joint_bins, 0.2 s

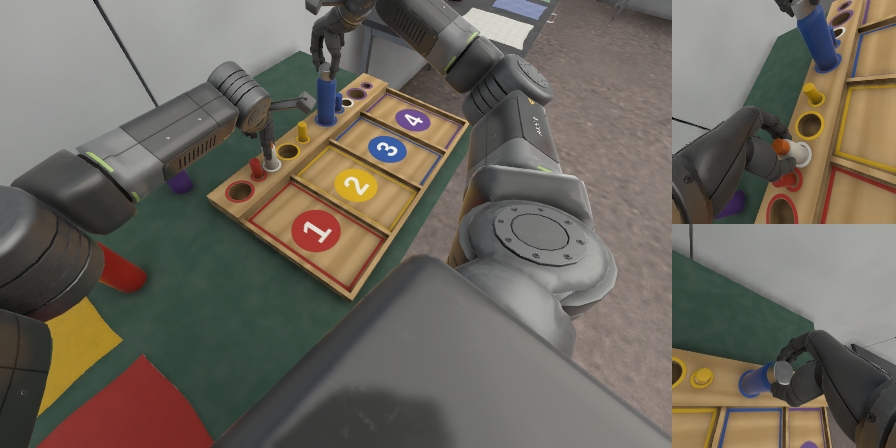R joints 80 67 -57 80 69 -72 17, 571 -497 980, -1 -1 -100, 99 -14 0, 32, tips 15 23 124, 24 69 125, 7 70 125, -10 43 56, -22 42 51. L joints 92 -22 -92 51 61 -59 48, 522 -274 889, 1 -1 -100, -84 54 -1, 24, tips 14 -25 124, 23 -64 125, 7 -64 125, -10 -43 55, -22 -42 51. Torso joints 241. Base. Head -43 54. Camera 89 -54 1315, 35 -39 -85, -68 -73 6

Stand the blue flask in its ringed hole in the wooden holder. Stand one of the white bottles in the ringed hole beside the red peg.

127 128 128 128 128 129 128 46 128 128 128 128 128 128 128 128 128 128 128 128 128 128 128 128 128 128 128 128 128 128 27 128 148 134 130 119 131 129 117 134 128 128 128 128 128 128 128 128 128 128 128 128
